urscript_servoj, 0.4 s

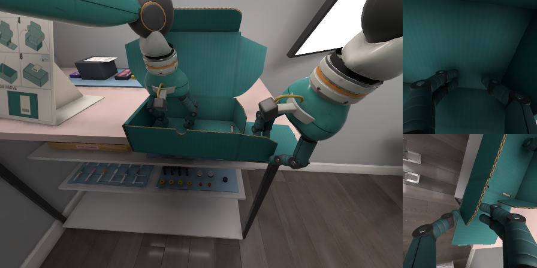R joints 41 43 -40 122 44 -92 46, 421 -135 837, 31 15 -94, 90 27 34, 34, tips 0 -26 146, 12 25 146, -12 25 147. L joints 80 36 -79 84 67 -70 -26, 541 68 822, 24 -4 -97, 7 100 -2, 42, tips 0 30 145, 12 -29 146, -12 -29 147. Torso joints 480. Base. Head 0 38. Camera 194 0 1046, 79 0 -62, 0 -100 0
servoj([0.7106, 0.7552, -0.6978, 2.1234, 0.7654, -1.5977, 0.8078]) # right
rq_move(187) # right
set_thumb([0.000, -0.026, 0.146]) # right
set_index([0.012, 0.025, 0.146]) # right
set_middle([-0.012, 0.025, 0.147]) # right
servoj([1.4006, 0.6316, -1.3711, 1.4614, 1.1714, -1.2228, -0.4510]) # left
rq_move(171) # left
set_thumb([0.000, 0.030, 0.145]) # left
set_index([0.012, -0.029, 0.146]) # left
set_middle([-0.012, -0.029, 0.147]) # left
set_torso([0.480])
set_base([0.000, 0.000, 0.0000])
set_head([-0.0001, 0.6643])

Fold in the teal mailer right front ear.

servoj([0.7144, 0.7547, -0.6961, 2.1215, 0.7674, -1.5990, 0.8069]) # right
rq_move(186) # right
set_thumb([0.000, -0.027, 0.146]) # right
set_index([0.012, 0.025, 0.147]) # right
servoj([1.3891, 0.6234, -1.3770, 1.4455, 1.1587, -1.2089, -0.4550]) # left
rq_move(170) # left
set_index([0.012, -0.030, 0.147]) # left
set_base([0.000, 0.000, 0.0001])
